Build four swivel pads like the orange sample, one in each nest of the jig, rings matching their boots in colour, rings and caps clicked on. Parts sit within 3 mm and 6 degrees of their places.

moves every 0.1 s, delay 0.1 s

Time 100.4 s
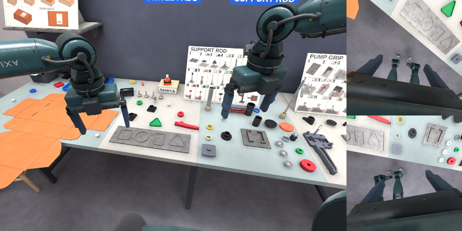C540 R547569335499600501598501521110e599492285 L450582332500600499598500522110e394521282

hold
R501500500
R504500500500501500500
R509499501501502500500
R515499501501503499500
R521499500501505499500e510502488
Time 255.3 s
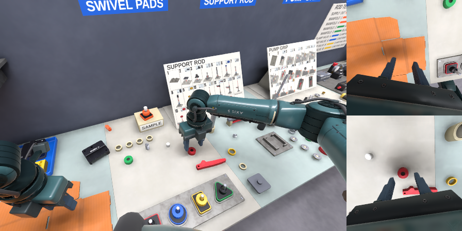C540 R518625350500600500593500537052e584560315 L425610290501600506600499498044e365552240

R500500500 L462499497496497501500
L476500499498498501500
L489500500
hold
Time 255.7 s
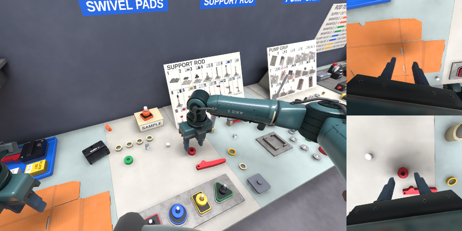C540 R518625350500600500593500537052e584560315 L407610289500600501600500504044e363548228

L500500500
hold
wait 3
L501500500
hold
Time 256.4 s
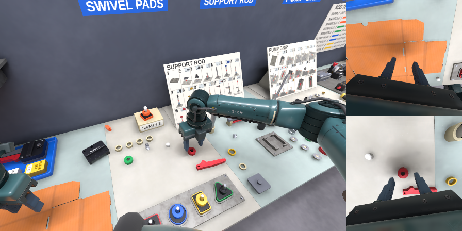C540 R518625350500600500593500537052e584560315 L407610289500600501600500504044e363548228

hold
hold
R498511501
R497522502
R498522501
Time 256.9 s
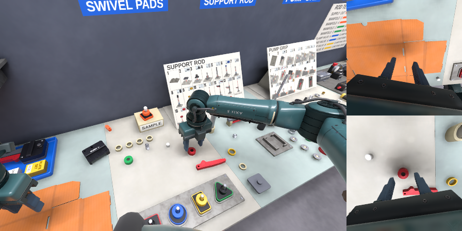C540 R518628351500600500593500537052e583562315 L407610289500600501600500504044e363548228

R499515500
R500508500
hold
hold
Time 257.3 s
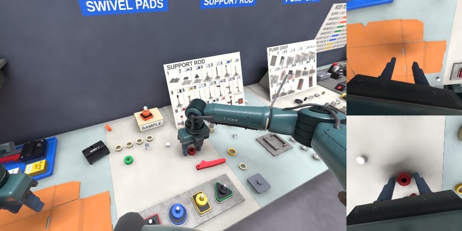C540 R517634351500600500593500537052e582564315 L407610289500600501600500504044e363548228

R500500500500500500470
hold
hold
hold
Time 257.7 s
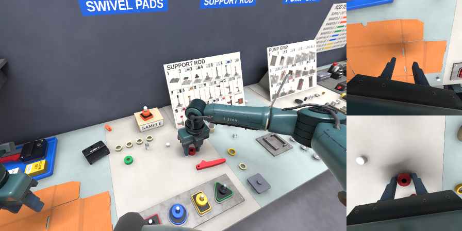C540 R518634351500600500593500537037e582564315 L407610289500600501600500504044e363548228

hold
hold
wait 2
R498489498
R495478493
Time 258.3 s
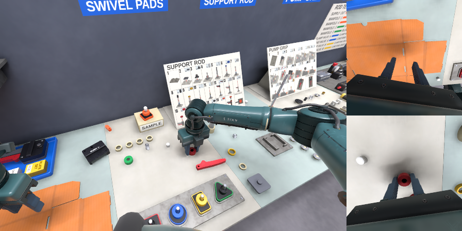C540 R517633351500600500593500537032e582564315 L407610289500600501600500504044e363548228

R489474481500499500500
R481476469500498500500
R476481462500498500500
R475488458499498500500
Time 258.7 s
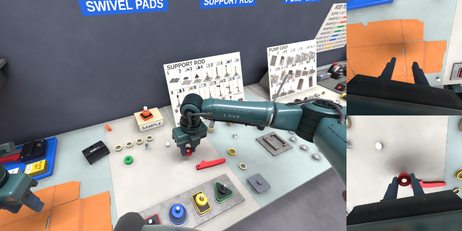C540 R509622338500600501592500539032e581561316 L407610289500600501600500504044e363548228

R474493457499498500500
R473495457500498500500
R473495457500498500500
R474495457499498500500
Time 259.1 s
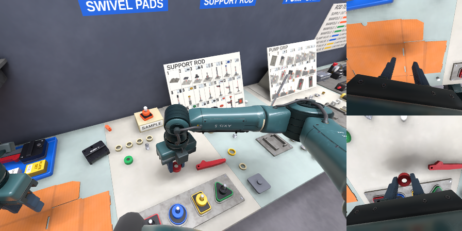C540 R499619322500600501591500542032e575562318 L407610289500600501600500504044e363548228

R474496456499498500500
R474496457500498500500
R474495458500498500500
R475495461500498500500
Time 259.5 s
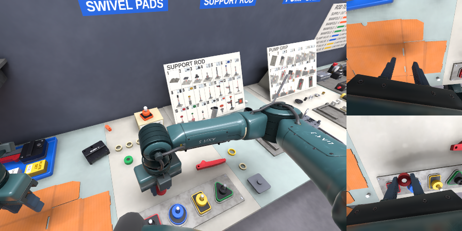C540 R486617300500600500589500545032e558566320 L407610289500600501600500504044e363548228

R481497470
R488498481
R494499491
hold
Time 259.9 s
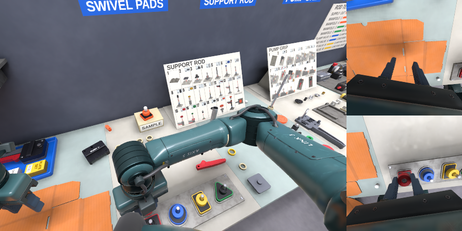C540 R479616291500600500589500546032e548567320 L407610289500600501600500504044e363548228

hold
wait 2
R505501491500499500500
R509505484
R508513486
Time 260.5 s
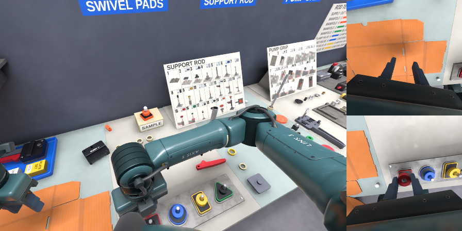C540 R481616288500600500589500547032e549568320 L407610289500600501600500504044e363548228

R504519492
R502518497
R501515499
R500512500
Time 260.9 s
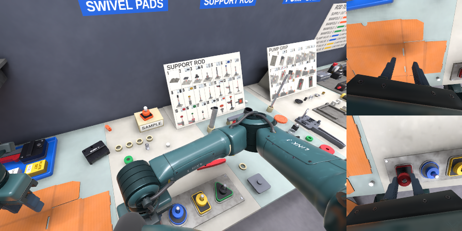C540 R482623285500600500589500547032e550571318 L407610289500600501600500504044e363548228

R500511500
R500510500
R500510500
R500513500
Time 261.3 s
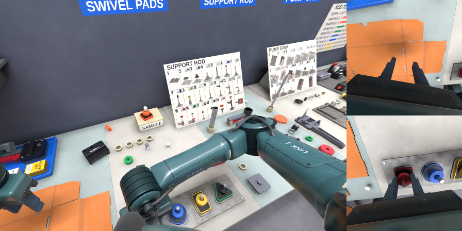C540 R482627285500600500588500547032e550573318 L407610289500600501600500504044e363548228

R500517500
hold
R501515500499500500500
hold
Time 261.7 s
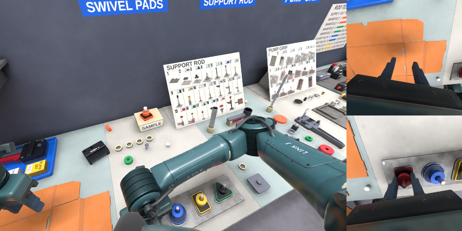C540 R482628286500600501588500547032e550574318 L407610289500600501600500504044e363548229

hold
R501510500
R501505500
R500500500
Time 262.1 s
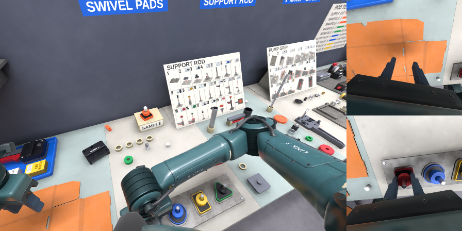C540 R482628285500600500588500547032e550573318 L407610289500600501600500504044e363548228

R500496500
hold
hold
R500499500
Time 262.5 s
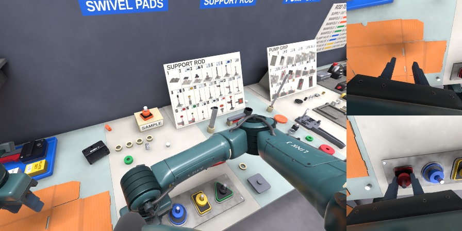C540 R482627285500600500588500547032e550573318 L407609289500600501600500504044e363548228

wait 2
R500502500
R500503500500500500512
hold
R500501500
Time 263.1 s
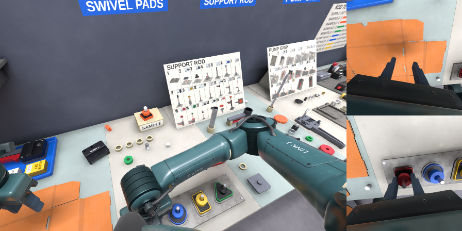C540 R482628285500600500588500547037e550573318 L407610289500600501600500504044e363548228

hold
R500499500
R500492500
R500483501
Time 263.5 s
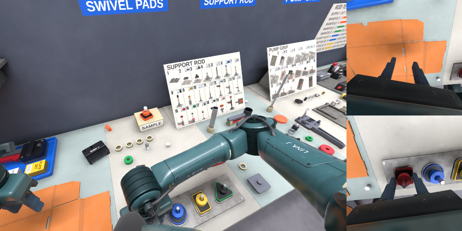C540 R482626285500600500588500547044e550573318 L407610289500600501600500504044e363548228

R496474507500501500500
R492470516
R485481528500502500500
R480495539500502500508
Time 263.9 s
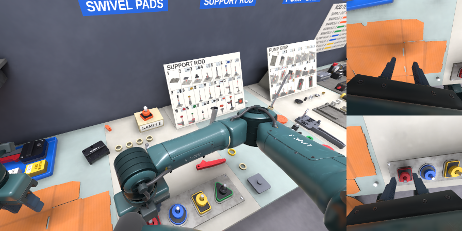C540 R480616290500600500589500546044e549568320 L407610289500600501600500504044e363548228

R478503544500502500500
R477506545501502500500
R477508544501503500500e485499499
R477509544e484500498
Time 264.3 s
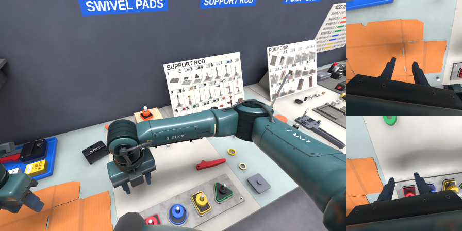C540 R469618312500600500591500542052e544564321 L407609289500600501600500504044e363548228

R477510543500502500500e480499497
R477510544501503500500
R478510542
R480509540501502501500
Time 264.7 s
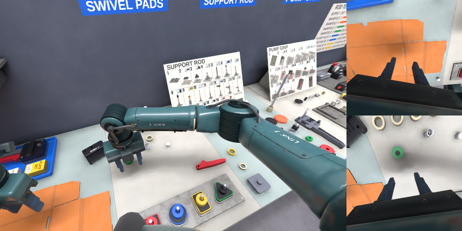C540 R459622331501600499592500539052e533563319 L407609289500600501600500504044e363548228

R484507531
R490505520501501500500
R495503509
hold
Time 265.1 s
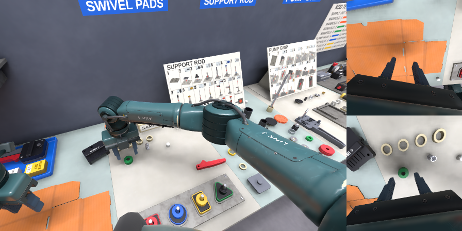C540 R455624341500600500593500537052e526562317 L407609289500600501600500504044e363548228

hold
R500500500
R500502500
R499512500
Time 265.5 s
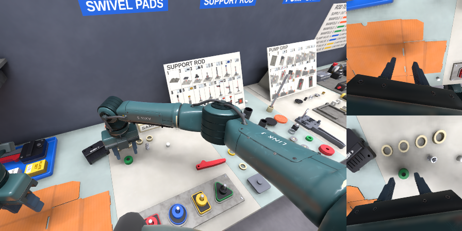C540 R455625341500600500593500537052e525562317 L407609289500600501600500504044e363548228

R499522499
R499522499
R499516500
R500508500
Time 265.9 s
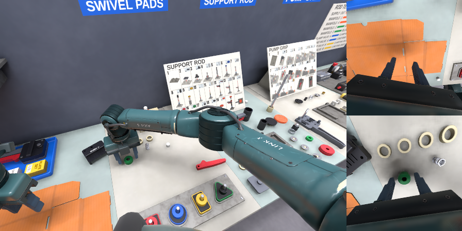C540 R454633341500600500593500537052e524566315 L407609289500600501600500504044e363548228

hold
R500500500
R500500500500500501470
hold
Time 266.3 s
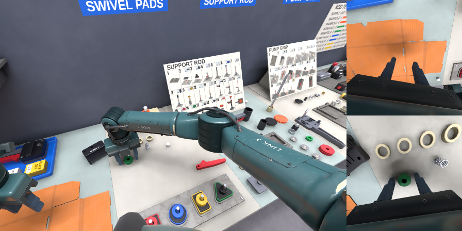C540 R454634341500600500593500537052e524566315 L407609289500600501600500504044e363548228

hold
hold
hold
hold
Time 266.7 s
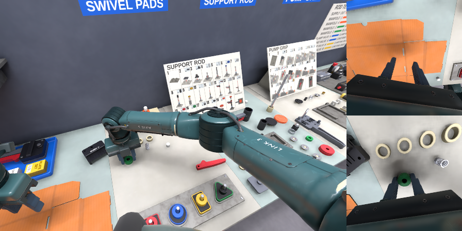C540 R454634341499600500593501537033e524566315 L407609289500600501600500504044e363548228

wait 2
R503489499
R508478497500499500500
R522474493
R536475488500498499500
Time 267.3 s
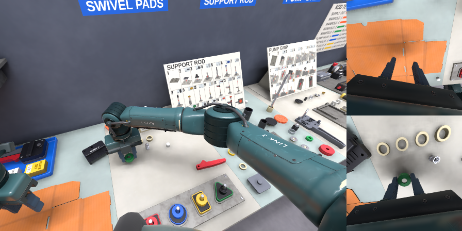C540 R457627340499600500592501538033e527564317 L407610289500600501600500504044e363548228

R546482485e550498511
R549489484499498500500e552502506
R550493484
R550495483499499499500
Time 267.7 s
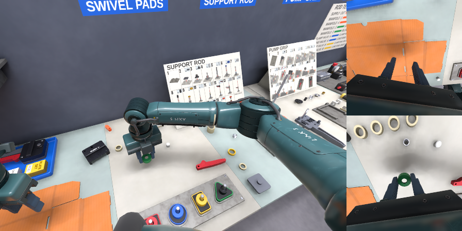C540 R477620333499600501591500541033e549563322 L407610289500600501600500504044e363548228

R551497483499498499500
R551497483499498499500
R551497483499498499500
R551497483
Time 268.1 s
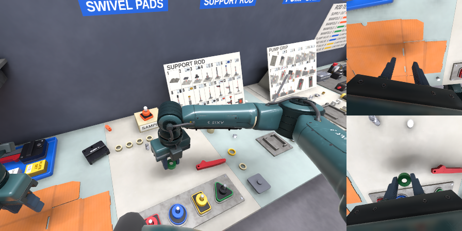C540 R502618325500600501590500543033e577561318 L407610289500600501600500504044e363548228

R551497483499498500500
R550496483
R549496484500498499500
R546497485
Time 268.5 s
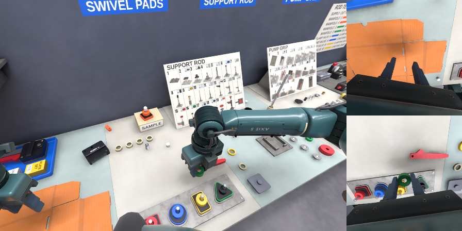C540 R524616317500600501589500546033e598557307 L407610289500600501600500504044e363548228

R535498488
R522498493499499500500
R510499497
R503500499
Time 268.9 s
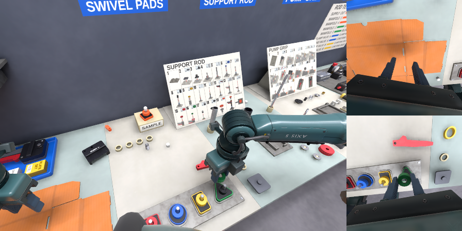C540 R535616313500600500588500547033e608554299 L407610289500600501600500504044e363548228

hold
hold
R505502493500501500500
R510506487
R509514489
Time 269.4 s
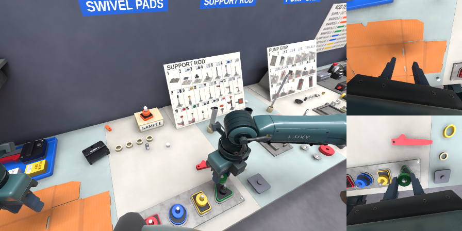C540 R536616311500600500589500546033e610554296 L407610289500600501600500504044e363548228

R504520495
R501518499
R500513500
R500511499
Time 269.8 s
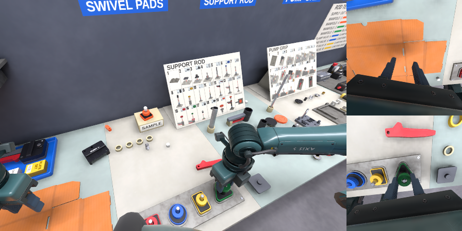C540 R538623309500600500589500546033e611556295 L407610289500600501600500504044e363548228

R499510500
R500510500
R500510500
R501512500
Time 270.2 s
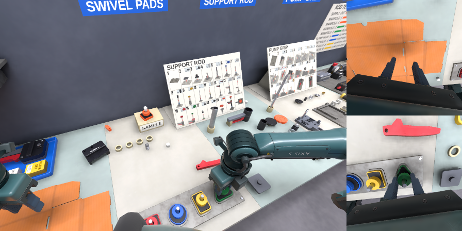C540 R538627309500600501589500546033e610558295 L407610289500600501600500504044e363548228

R501515500
R501516500
hold
hold
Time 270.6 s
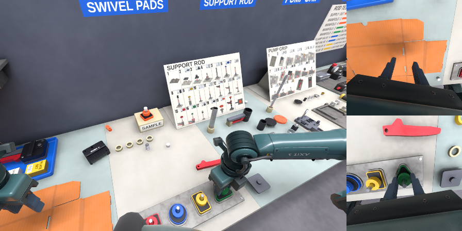C540 R538628310500600501589499546033e610558296 L407610290500600501600500504044e363548229

hold
R501510499
R501505500
R501501500
R501497500
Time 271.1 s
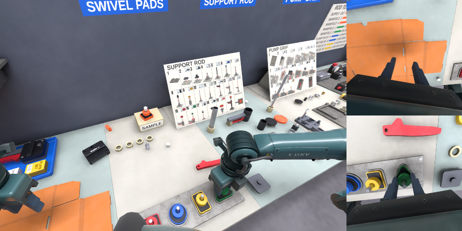C540 R538628309500600500589500546033e610558295 L407610289500600501600500504044e363548228

R501496500
hold
hold
hold
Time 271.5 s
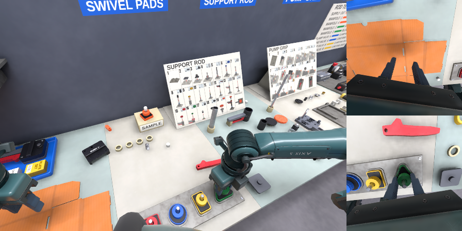C540 R538627309500600500589500546033e610558295 L407609289500600501600500504044e363548228

R500502500
R499503500500500500511
hold
R500501500
hold
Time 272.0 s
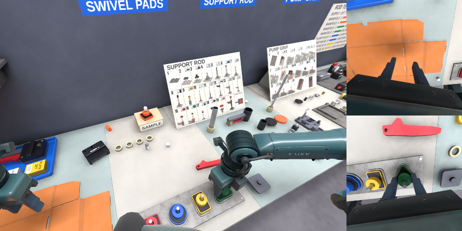C540 R538628309500600500589500546044e610558295 L407610289500600501600500504044e363548228

R501499500
R500491500
R499482501
R493473508500501500500
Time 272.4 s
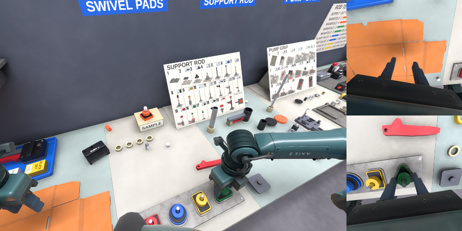C540 R538626309500600500589500546044e610557295 L407610289500600501600500504044e363548228

R485471516
R475482527500501500500
R468497535500502500490
R465505539500502500500e463506529
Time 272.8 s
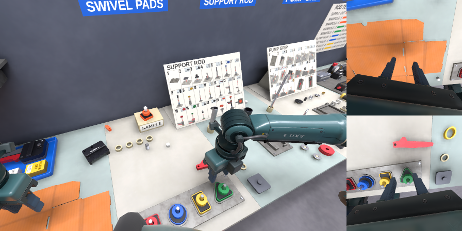C540 R530616318500600500589500545042e601557305 L407610289500600501600500504044e363548228

R465507540500502500500
R465507540501502500500
R465508539501502500500
R465509539501502500500
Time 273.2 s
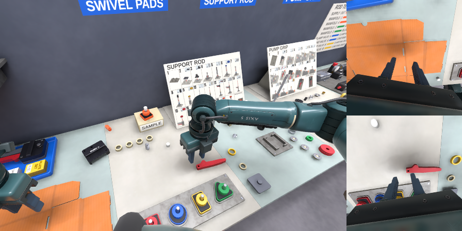C540 R516618334500600500591500542034e588558313 L407609289500600501600500504044e363548228

R465510539501502500500
R466511538501502500500
R468510536501502501500
R475508528501502501500
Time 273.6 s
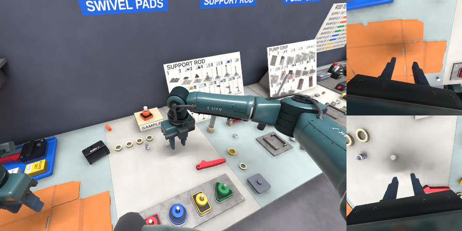C540 R501622351501600499592500539034e569560320 L407609289500600501600500504044e363548228

R484505519
R493503509
R498501503
hold
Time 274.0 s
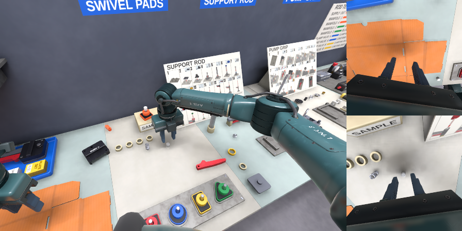C540 R493624360500600500593500537034e558561322 L407609289500600501600500504044e363548228

hold
R500512498
R499522497
R499522498
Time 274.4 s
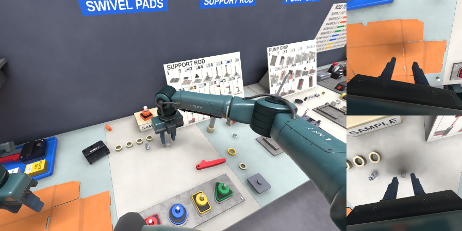C540 R493629359500600500593500537034e557563321 L407609289500600501600500504044e363548228

R499515499
R500508500
hold
hold
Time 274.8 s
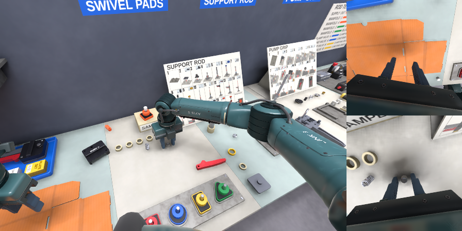C540 R493633359500600500593500537034e556565321 L407609289500600501600500504044e363548228

R500500500500500499473
hold
R500500500500500500500
hold
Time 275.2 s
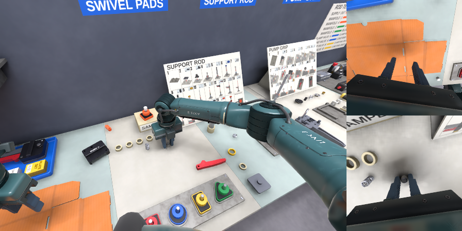C540 R493633359501600500593499537015e556565321 L407609289500600501600500504044e363548228

hold
hold
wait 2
R501490497
R503479493500499500500
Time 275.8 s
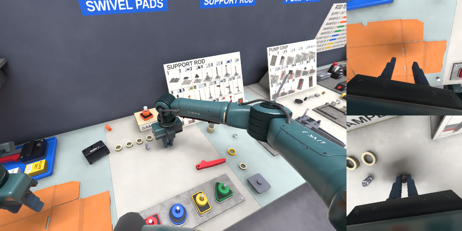C540 R493633359500600500593500537015e556565321 L407609289500600501600500504044e363548228

R509474481500498500500
R516475467499498500500
R520481458499498500500
R521486456499498500500
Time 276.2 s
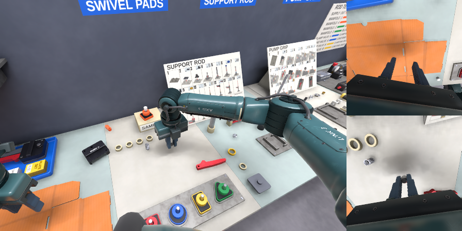C540 R498622348500600500592500540014e566561321 L407609289500600501600500504044e363548228

R521491454499498500500
R521493453499498500500
R522493453499498500500
R522493454499497500500
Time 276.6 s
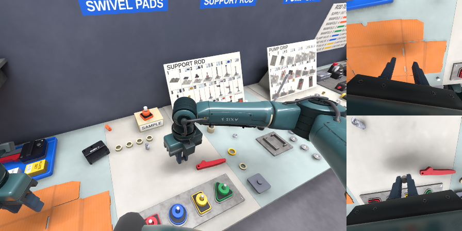C540 R508617325500600501590500543014e583560316 L407609289500600501600500504044e363548228

R521494455
R520494457499498500500
R516495467
R510497478
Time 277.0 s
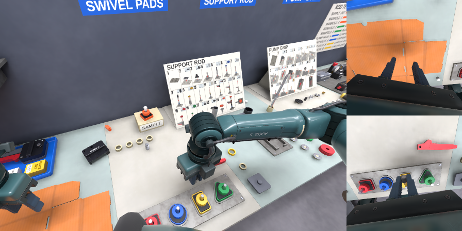C540 R516615309499600500589500546014e590559312 L407609289500600501600500504044e363548228

R504499489
hold
R500501500500499500500
hold
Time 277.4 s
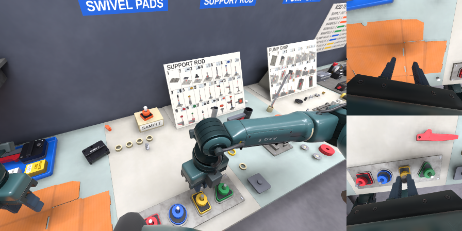C540 R517614305500600500589500546014e593559311 L407609289500600501600500504044e363548228

R500500500
R501500499
R503503493
R505507487500501499500
